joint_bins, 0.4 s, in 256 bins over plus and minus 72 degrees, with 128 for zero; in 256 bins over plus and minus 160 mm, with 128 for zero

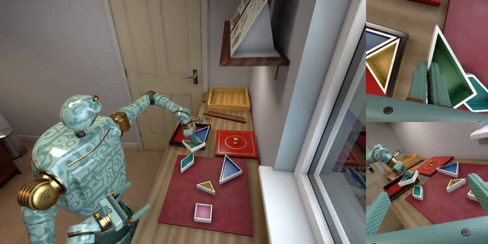R joints 22 31 0 144 -116 71 -23, 398 -102 259, 40 91 -7, 89 -40 -20, 110. L joints 105 90 -99 120 -128 84 17, 444 444 95, 35 3 -94, 15 -99 3, 4. Torso joints 287. Base. Camera 778 -472 903, -34 76 -56, 93 36 -7

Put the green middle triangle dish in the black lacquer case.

129 128 128 128 128 128 129 255 131 147 128 128 145 125 80 1 126 128 128 128
